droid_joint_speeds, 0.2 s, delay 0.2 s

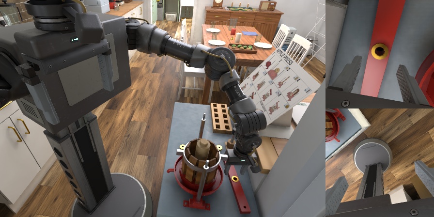R joints 143 31 -89 126 -84 53 -172, 341 -183 1316, 0 0 -100, 0 -100 0, 110. L joints 82 14 -127 57 -52 13 -97, 618 236 806, 0 0 -100, -84 -54 0, 58. Torso joints 801. Base. Camera 607 -345 1502, -42 68 -60, 85 53 1

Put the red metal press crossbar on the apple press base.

[0.00, 0.01, 0.01, 0.01, 0.00, 0.00, 0.01, 0.00, -0.16, -0.07, 0.03, -0.25, 0.03, 0.01, -0.12, 0.47, 0.000, 0.000, 0.000, 0.00]
